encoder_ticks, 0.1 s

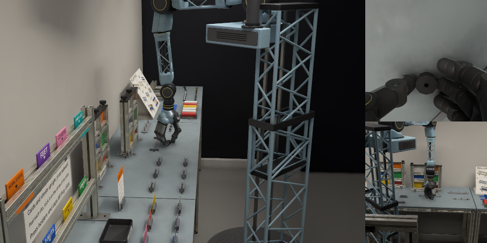R joints -17 87 -3 98 -25 -6 -36, 545 122 806, 0 -1 -100, 21 98 -1, 29, tips 0 -27 176, 30 24 178, 0 25 179, -30 23 178. Torso joints 925. Base. Camera -1246 1717 1621, 70 -66 -28, -69 -73 1
1853,3042,2017,3164,1766,1983,1635,29,0,-27,176,30,24,178,0,25,179,-30,23,178,925,0,0,2048

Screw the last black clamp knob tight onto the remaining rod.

1853,3042,2017,3163,1766,1983,1635,12,0,-19,173,30,22,177,0,20,177,-30,21,177,925,0,0,2048
